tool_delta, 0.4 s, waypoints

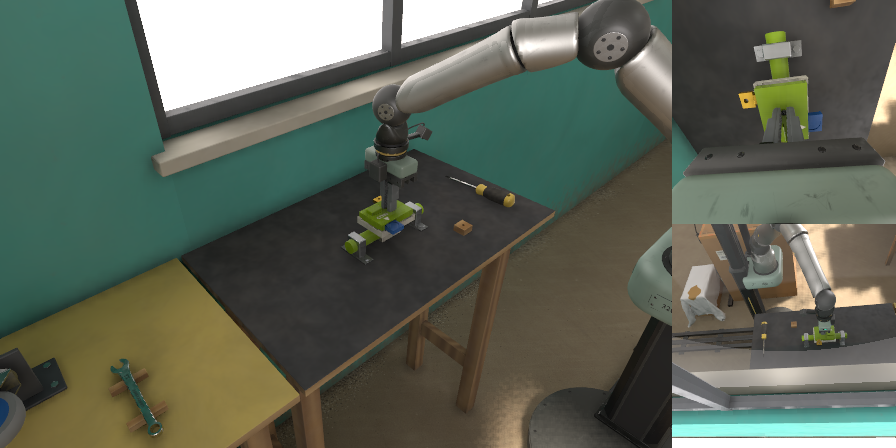R 97 564 858, 0 100 0, 62 0 -79, 7. Camera 1513, -2 58 81, 100 3 0

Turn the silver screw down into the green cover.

R500500501500500586493
